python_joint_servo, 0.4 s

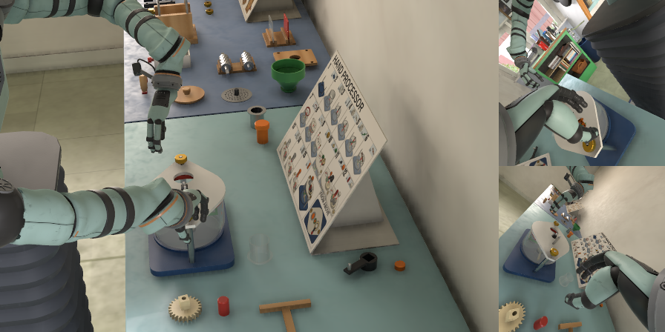R joints 51 85 -73 115 128 -22 -45, 420 -237 205, 13 22 -97, 49 83 25, 39, tips 13 13 104, 20 65 106, 5 65 106. L joints 57 56 -66 108 122 -69 -33, 370 105 186, -4 0 -100, 26 97 -1, 39, tips 13 -13 104, 20 -65 105, 5 -65 106. Torso joints 374. Base. Camera 401 -1394 1082, 9 83 -55, 99 -13 -4
right.servo_j([0.883, 1.483, -1.277, 2.005, 2.231, -0.376, -0.793])
right.gripper.move(0.039)
right.move_thumb(0.013, 0.013, 0.104)
right.move_index(0.020, 0.065, 0.106)
right.move_middle(0.005, 0.065, 0.106)
left.servo_j([0.991, 0.969, -1.150, 1.889, 2.125, -1.200, -0.576])
left.gripper.move(0.039)
left.move_thumb(0.013, -0.013, 0.104)
left.move_index(0.020, -0.065, 0.105)
left.move_middle(0.005, -0.065, 0.106)
torso.move(0.374)
base.move(0.000, 0.000, 0.000)

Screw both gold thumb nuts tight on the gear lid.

right.servo_j([0.884, 1.476, -1.276, 1.995, 2.234, -0.382, -0.793])
right.gripper.move(0.040)
left.servo_j([0.992, 0.965, -1.150, 1.878, 2.131, -1.205, -0.581])
base.move(-0.001, 0.000, 0.000)
